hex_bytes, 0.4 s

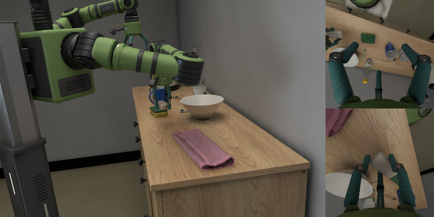R -17 305 1137, 0 100 1, -99 0 -16, 49. L -138 107 1361, 0 100 0, -80 0 60, 102. Camera 1197, -2 27 96, 100 8 0

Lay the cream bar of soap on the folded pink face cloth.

C2C69975F80181678C969800800800800800800000
